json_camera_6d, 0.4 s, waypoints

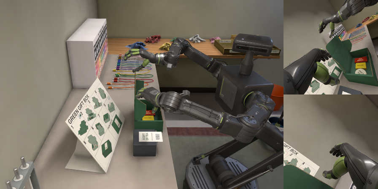R -59 -159 1211, -85 49 18, -51 -72 -47, 68, tips 15 6 124, 21 89 126, 4 89 125, -12 89 122, -27 91 109. L 33 41 1099, -25 52 81, 48 80 -37, 79, tips 15 0 125, 21 -94 125, 4 -94 125, -13 -94 122, -28 -96 107. Base. Camera 804, 2 -87 -49
{"right": {"position": [-0.059, -0.159, 1.211], "rotation": [0.106, 0.495, -0.862, -0.512, -0.716, -0.474], "gripper": 0.068, "thumb": [0.015, 0.006, 0.124], "index": [0.021, 0.089, 0.126], "middle": [0.004, 0.089, 0.125], "ring": [-0.012, 0.089, 0.122], "little": [-0.027, 0.091, 0.109]}, "left": {"position": [0.033, 0.041, 1.099], "rotation": [0.842, -0.300, 0.449, 0.479, 0.797, -0.367], "gripper": 0.079, "thumb": [0.015, 0.000, 0.125], "index": [0.021, -0.094, 0.125], "middle": [0.004, -0.094, 0.125], "ring": [-0.013, -0.094, 0.122], "little": [-0.028, -0.096, 0.107]}, "base": [0.000, 0.000, 0.000]}

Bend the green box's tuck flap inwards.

{"right": {"position": [-0.064, -0.157, 1.211], "rotation": [0.107, 0.494, -0.863, -0.509, -0.718, -0.474], "gripper": 0.068, "thumb": [0.015, 0.005, 0.124], "index": [0.021, 0.089, 0.126], "middle": [0.004, 0.088, 0.125], "ring": [-0.012, 0.089, 0.122], "little": [-0.027, 0.091, 0.109]}, "left": {"position": [-0.001, 0.024, 1.114], "rotation": [0.909, -0.200, 0.366, 0.344, 0.857, -0.385], "gripper": 0.079, "thumb": [0.015, 0.001, 0.125], "index": [0.021, -0.094, 0.125], "middle": [0.004, -0.093, 0.125], "ring": [-0.013, -0.094, 0.122], "little": [-0.027, -0.096, 0.107]}, "base": [0.000, 0.000, 0.000]}
